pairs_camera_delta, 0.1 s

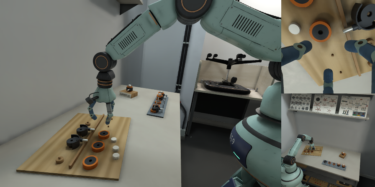R -165 108 624, -12 93 35, -58 -35 73, 61, tips 0 -38 146, 33 19 147, -33 19 146. Base. Camera 391, 9 -95 -29

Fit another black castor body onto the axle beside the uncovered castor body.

position x=-37 y=+8 z=-39 rotation rx=-0.1 ry=-1.6 rz=+0.0 grip=+1 thumb thumb_x=+0 thumb_y=+0 thumb_z=+0 index index_x=+0 index_y=+0 index_z=+0 middle middle_x=+0 middle_y=+0 middle_z=+0
